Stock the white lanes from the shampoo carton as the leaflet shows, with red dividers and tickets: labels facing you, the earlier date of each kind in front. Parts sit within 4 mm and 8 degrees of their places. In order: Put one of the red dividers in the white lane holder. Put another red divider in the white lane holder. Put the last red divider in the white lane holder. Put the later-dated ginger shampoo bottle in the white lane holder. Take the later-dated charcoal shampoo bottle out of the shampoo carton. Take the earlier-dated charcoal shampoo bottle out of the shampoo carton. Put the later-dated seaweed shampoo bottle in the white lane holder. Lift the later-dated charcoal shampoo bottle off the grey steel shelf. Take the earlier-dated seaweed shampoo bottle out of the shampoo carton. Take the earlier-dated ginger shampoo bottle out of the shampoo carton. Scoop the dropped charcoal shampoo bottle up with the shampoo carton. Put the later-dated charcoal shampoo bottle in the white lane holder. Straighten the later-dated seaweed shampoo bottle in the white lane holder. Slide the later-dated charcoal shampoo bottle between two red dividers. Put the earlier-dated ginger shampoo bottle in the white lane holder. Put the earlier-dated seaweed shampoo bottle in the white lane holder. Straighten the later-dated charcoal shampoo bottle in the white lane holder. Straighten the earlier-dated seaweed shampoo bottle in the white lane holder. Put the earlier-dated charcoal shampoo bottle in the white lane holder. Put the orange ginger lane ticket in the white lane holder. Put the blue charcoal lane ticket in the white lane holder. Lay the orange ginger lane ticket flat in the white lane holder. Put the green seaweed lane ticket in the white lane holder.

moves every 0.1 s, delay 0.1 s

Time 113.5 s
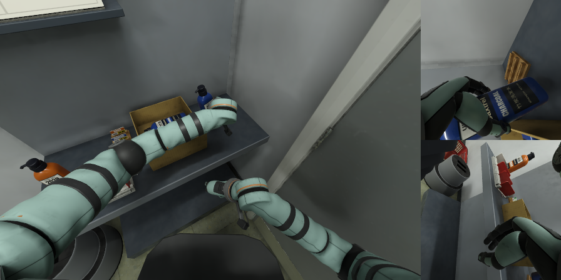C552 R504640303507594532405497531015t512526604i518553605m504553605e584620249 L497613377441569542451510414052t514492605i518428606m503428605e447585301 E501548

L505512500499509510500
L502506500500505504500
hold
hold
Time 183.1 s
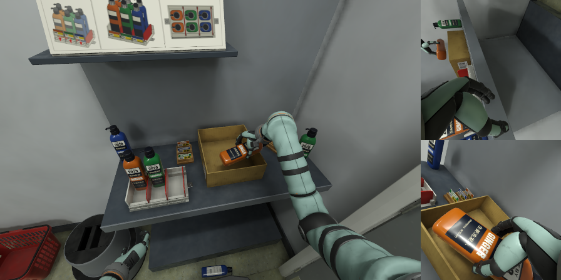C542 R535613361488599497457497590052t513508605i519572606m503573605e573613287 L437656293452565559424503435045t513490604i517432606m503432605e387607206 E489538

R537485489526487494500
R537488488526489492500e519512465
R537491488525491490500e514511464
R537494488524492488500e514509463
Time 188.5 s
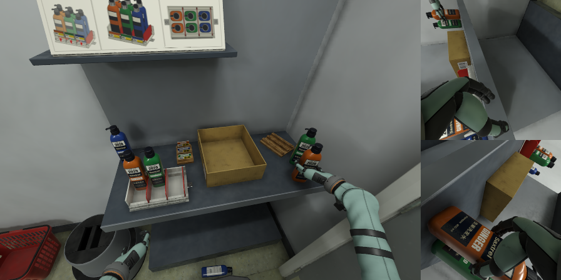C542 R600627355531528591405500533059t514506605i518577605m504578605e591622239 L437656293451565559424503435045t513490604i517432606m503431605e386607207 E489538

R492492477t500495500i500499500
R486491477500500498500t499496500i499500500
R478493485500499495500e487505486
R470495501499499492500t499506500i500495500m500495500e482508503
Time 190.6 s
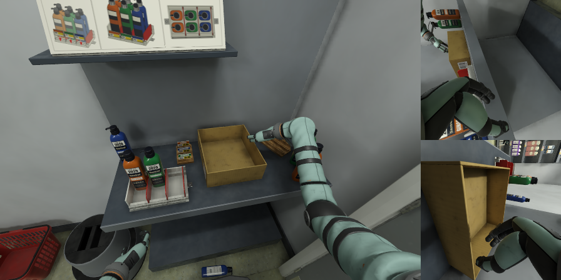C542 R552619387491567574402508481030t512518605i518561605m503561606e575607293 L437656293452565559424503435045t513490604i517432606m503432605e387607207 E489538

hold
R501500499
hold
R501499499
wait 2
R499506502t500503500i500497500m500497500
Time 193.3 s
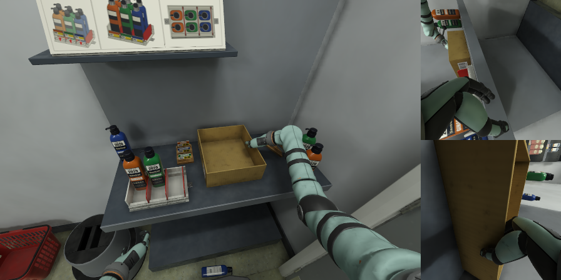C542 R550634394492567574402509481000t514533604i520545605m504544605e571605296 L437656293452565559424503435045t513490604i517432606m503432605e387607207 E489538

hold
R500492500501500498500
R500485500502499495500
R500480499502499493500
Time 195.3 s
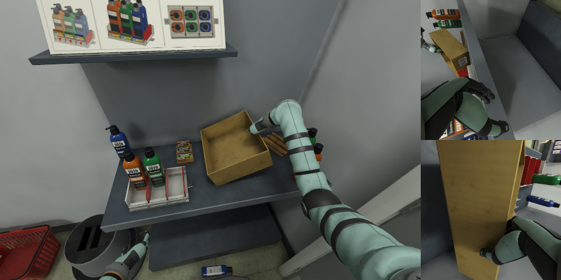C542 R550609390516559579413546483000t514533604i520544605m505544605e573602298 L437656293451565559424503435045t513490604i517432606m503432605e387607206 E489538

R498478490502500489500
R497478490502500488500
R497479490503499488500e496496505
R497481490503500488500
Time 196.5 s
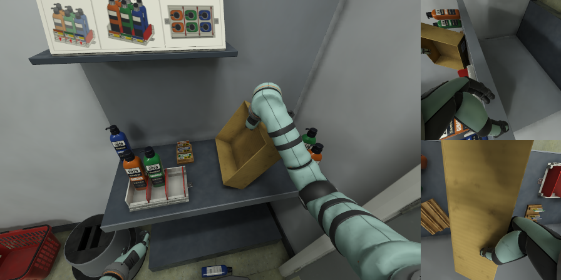C542 R546589381542533584451587490000t514533604i519544605m503544606e571597303 L438656293452565559424503435045t513490604i517432606m503432605e387607207 E489538

R505486496501500495500i498485493
R507485495
R505485494
R503490495i497484492m503491495
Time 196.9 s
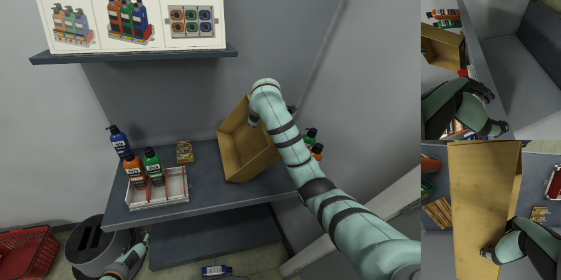C542 R547584380544529585457590491000t514533604i520545605m501543605e571595304 L438656293452565559424503435045t513490604i517432606m503432605e387607207 E489538

hold
R500498499
hold
hold
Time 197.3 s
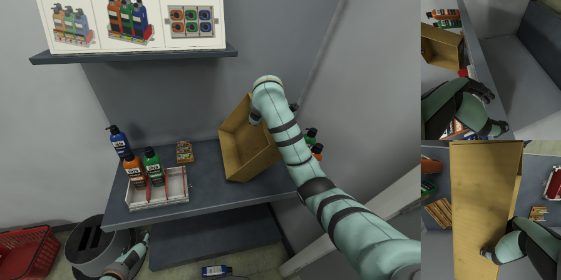C542 R548582379544529585457590491000t515534604i518545605m503543605e570595305 L438656293452565559424503435045t513490604i517432606m503432605e387607207 E489538

Rt501521490m501491495
Re506496501
Re521486504
R500498499m499492496e532476505
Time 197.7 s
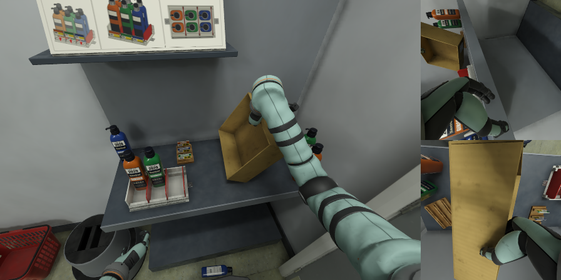C542 R547582379545529585457590491000t515534604i518545605m505544605e571594305 L438656293452565559424503435045t513490604i517432606m503431605e387607207 E489538

Re534470505
Re531467504
Re527467503
Rm500491495e517476502
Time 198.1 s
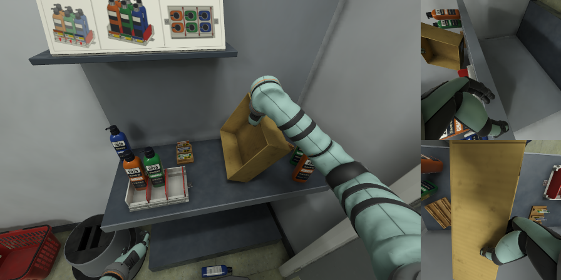C542 R547582379545529585457590492000t514534604i518545605m504544605e585582307 L437656293451565559424503435045t513490604i517432606m503432605e387607207 E489538

hold
R500498499
hold
Rm501490494
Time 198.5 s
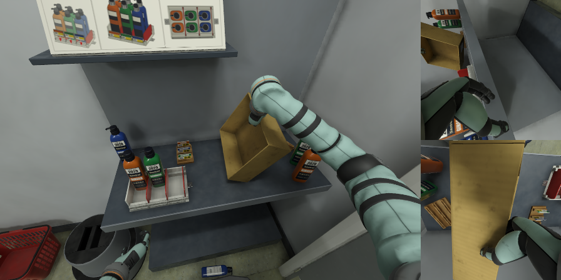C542 R547582379545529585457590491000t514534604i518545605m503544605e589576308 L437656293452565559424503435045t513490604i517432606m503431605e387607207 E489538

R501497498
R501494497
R501491496
R501489495
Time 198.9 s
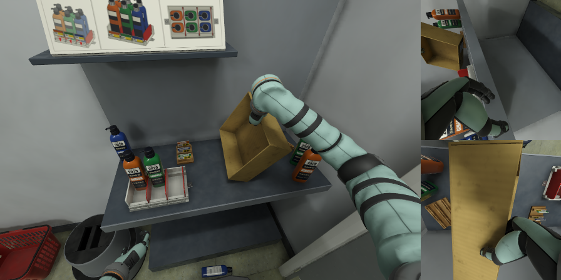C542 R548581379544529585457590491000t514534604i518545605m504544605e589576308 L437656293452565559424503435045t513490604i517432606m503432605e387607207 E489538

R501488495
R500489496
R500491497
hold
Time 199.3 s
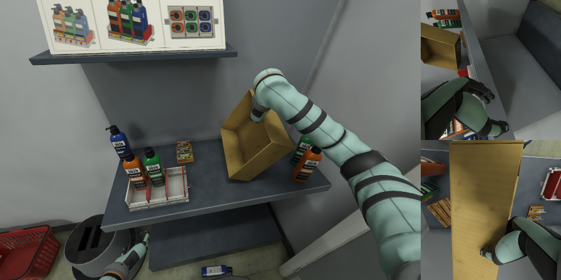C542 R548577377544529585457590491000t514534604i518545605m504544605e590573308 L437656293452565559424503435045t513490604i517432606m503432605e387607207 E489538

hold
hold
B497502500
Rt501521491i498483492 B488509500
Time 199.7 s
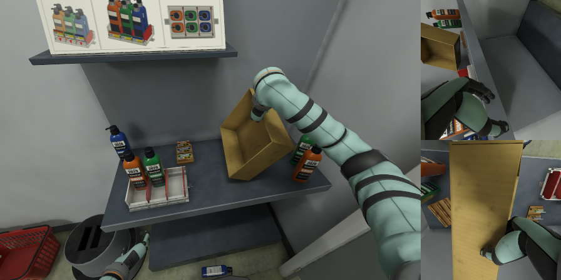C542 R548577377544529585457590491000t514534604i518545605m504544605e590573308 L437656293451565559424502435045t513490604i517432606m503431605e387607206 E489538

B476517500
B465524500
B457529500
B453532500
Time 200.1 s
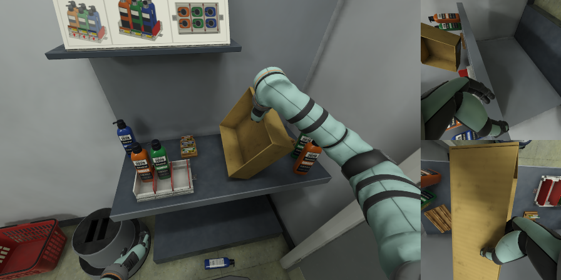C542 R548577376544530585457590491000t514534604i517545605m504544605e591572309 L437656291451565559424502435045t513490604i517432606m503431605e387607206 E489538

B452533500
B456531499
R501501503 B461527499
B470521500
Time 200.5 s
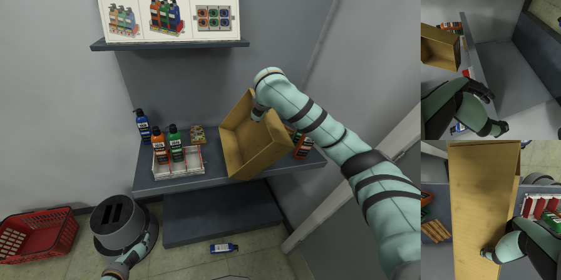C542 R548576378545529585457590492000t514534604i517545605m504544605e592573312 L438656294452564559424503435045t513490604i517432606m503431605e388607211 E489538

B480513500
B492505500
Rt500521490i499484492
hold
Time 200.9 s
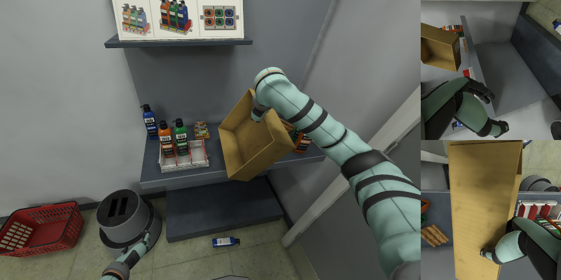C541 R548576378545529585457590492000t514534604i517545605m504544605e591573310 L438656294452564559424503435045t513490604i517432606m503431605e388607209 E489538

hold
Ri497483491
hold
hold
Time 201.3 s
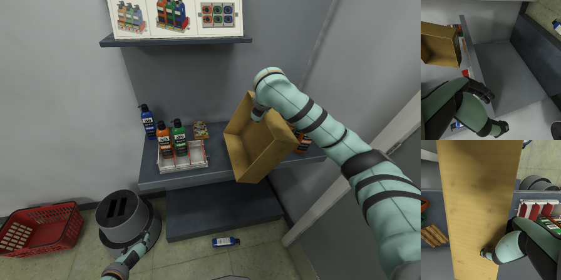C542 R548577377544529585457590491000t513533604i519544605m504544605e590573308 L437656292451565559424502435045t513490604i517432606m503431605e387607206 E489538

hold
Ri499485492
hold
R501498498
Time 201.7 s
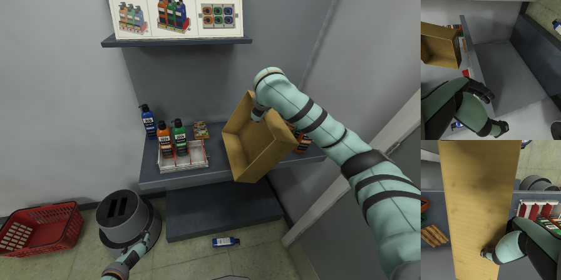C542 R548577377544529585457590491000t513533604i517544605m504544605e590573308 L437656293452565559424503435045t513490604i517432606m503431605e387607207 E489538

R505497494
R509497491
R515498488
R520499485
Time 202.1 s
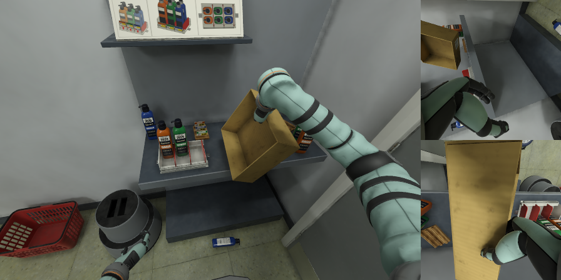C542 R551576375544529585457590492000t513534604i516545605m504544605e593573307 L438656293452565559424503435045t513490604i517432606m503431605e387607207 E489538

R525499481
R530499478
R533498476
R534498475e530498471
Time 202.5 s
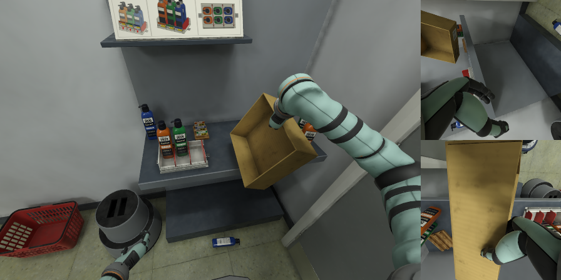C542 R563577366544529585457590491000t513534604i516545605m504544605e604572299 L437656293452565559424503435045t513490604i517432606m503431605e387607206 E489538

R533499474e529499468
R533500474e528495466
R533500473e526495463
R532500473
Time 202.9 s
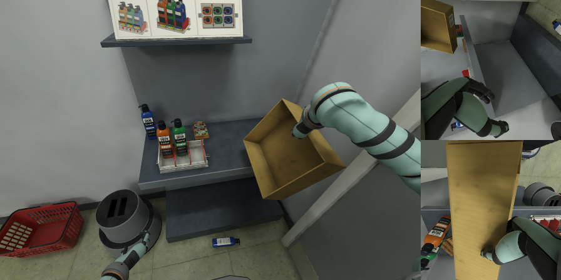C542 R577577355544529585457590491000t513534604i516545605m504544605e617570285 L437656293452565559424503435045t513490604i517432606m503431605e386607207 E489538

R531500472
R530503471e516507459
R528507471500502500500e510518461
R526512472e505525461
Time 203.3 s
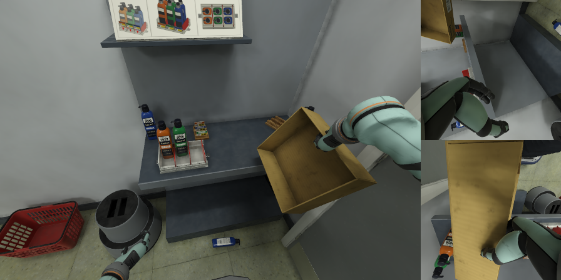C542 R591579343544529585457590491000t513534604i516545605m504544605e626571267 L437656293452565559424503435045t513490604i517432606m503431605e386607207 E489538

R522520476e499531463
R518529480e492536466
R512535486e487538471
R507538491500501499500e484536475
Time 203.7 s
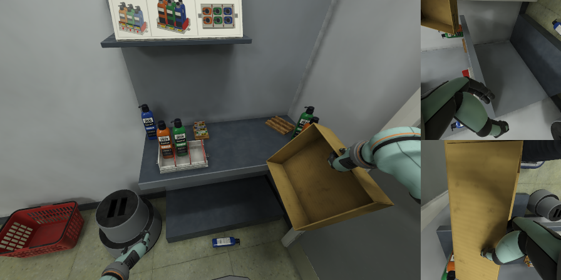C542 R599590334545529585457590492000t513534604i516545605m504544605e626585251 L437656293452565559424503435045t513490604i517432606m503431605e386607207 E489538

R504540494e481533478
R501540496e480530480
R500540498e480526482
R499540499500501499500e481522483
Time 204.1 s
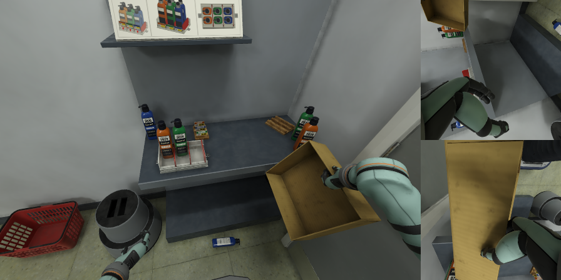C542 R601608332546529584457590492000t513534604i516545605m504544605e618600240 L437656293451565559424503435045t513490604i517432606m503431605e386607207 E489538

R499539499e483518484
R499539498e484515485
R499540499e485513487
R498540499e486511489
